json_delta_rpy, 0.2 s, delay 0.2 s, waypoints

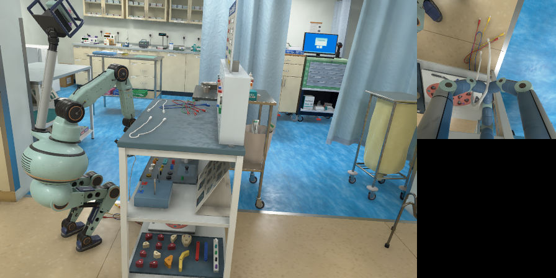R 404 29 459, 1 2 -100, 91 42 2, 0, tips 0 -9 132, 6 5 133, -4 4 132. Base. Camera -811 -1680 1336, 73 60 -33, 66 -75 7

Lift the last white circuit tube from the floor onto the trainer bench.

{"arm": {"position": {"x": 2.8, "y": 13.0, "z": 49.3}, "rotation": {"roll": 0.6, "pitch": -1.3, "yaw": 2.7}, "thumb": {"thumb_x": 0.0, "thumb_y": 9.1, "thumb_z": -5.0}, "index": {"index_x": -12.0, "index_y": -7.8, "index_z": -9.3}, "middle": {"middle_x": 9.8, "middle_y": -7.2, "middle_z": -8.9}}, "base": {"forward": 0.0, "left": 0.4, "turn_left": 0.0}}
